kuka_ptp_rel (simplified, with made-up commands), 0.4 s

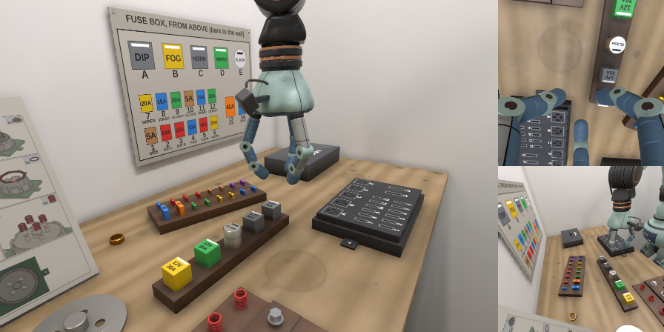R joints -32 33 80 -5 61 54, 476 302 139, -1 0 -100, 94 -33 0, 40, tips 0 -28 146, 24 14 146, -24 14 146. Torso joints 273. Base. Camera 228 626 282, 67 -67 -31, -72 -69 -4

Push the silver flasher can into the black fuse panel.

PTP_REL {A1 -1.84, A2 9.31, A3 -12.70, A4 -0.19, A5 3.30, A6 23.21}
GRIP(41.8)
